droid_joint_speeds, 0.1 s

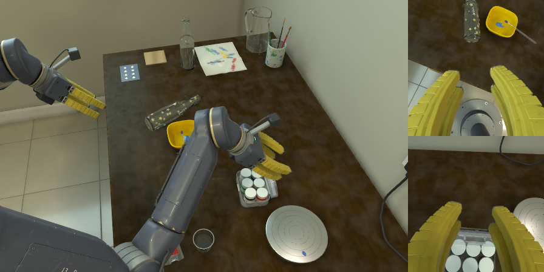R joints 21 20 -8 100 20 -104 -101, 666 -456 123, 55 -51 -67, -68 -73 0, 43. L joints 36 21 -59 137 70 -133 -62, 455 23 183, 53 -26 -81, -16 -97 20, 44. Camera 144 -645 832, 50 43 -76, 65 -76 0

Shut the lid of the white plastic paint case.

[-0.19, -0.09, -0.03, 0.22, -0.09, -0.10, 0.10, 0.62, 0.00, 0.00, 0.00, 0.01, 0.00, 0.00, 0.01, 0.62]
